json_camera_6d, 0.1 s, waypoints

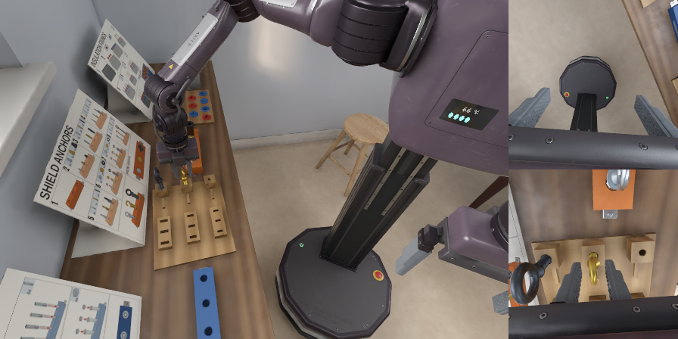R -222 10 833, -5 66 75, 96 -17 21, 30. L 258 149 348, -5 66 75, -92 -32 23, 110. Base. Camera 730, 5 -66 -75
{"right": {"position": [-0.222, 0.010, 0.833], "rotation": [-0.269, -0.728, 0.631, 0.962, -0.171, 0.213], "gripper": 0.030}, "left": {"position": [0.258, 0.149, 0.348], "rotation": [-0.388, 0.677, -0.625, -0.921, -0.318, 0.227], "gripper": 0.110}, "base": [0.000, 0.000, 0.000]}

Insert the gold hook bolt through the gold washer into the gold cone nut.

{"right": {"position": [-0.222, 0.010, 0.834], "rotation": [-0.260, -0.730, 0.632, 0.964, -0.161, 0.211], "gripper": 0.000}, "left": {"position": [0.258, 0.149, 0.348], "rotation": [-0.388, 0.676, -0.626, -0.921, -0.319, 0.226], "gripper": 0.110}, "base": [0.000, 0.000, 0.001]}
